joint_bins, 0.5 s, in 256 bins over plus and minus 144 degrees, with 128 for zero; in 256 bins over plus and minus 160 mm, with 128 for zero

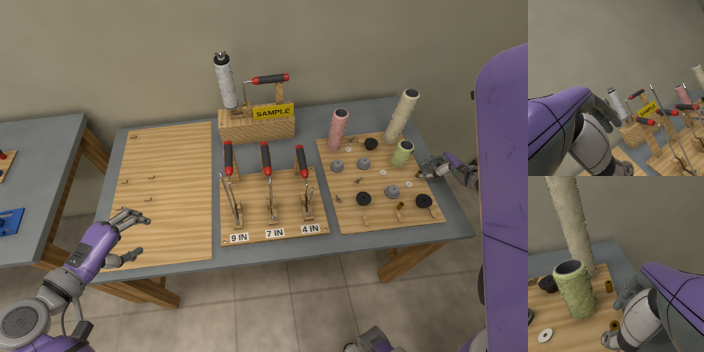R joints -2 39 26 93 48 -33 48, 413 -513 52, 50 36 -79, 58 -82 0, 21, tips 15 22 125, 15 72 126, 6 44 74, -10 40 66. L joints 54 55 -5 78 115 -71 -53, 550 334 312, 27 -53 -81, -58 58 -57, 51, tips 15 -14 124, 24 -80 125, 6 -79 125, -10 -40 66. Torso joints 448. Base. Camera 212 189 861, 49 -24 -84, -51 -86 -6

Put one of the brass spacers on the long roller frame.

128 127 127 126 128 130 127 25 128 135 128 128 121 128 128 128 128 128 128 128 128 128 128 128 128 128 128 135 128 128 128 128 128 128 128 128 128 128 128 128 128 128 128 128
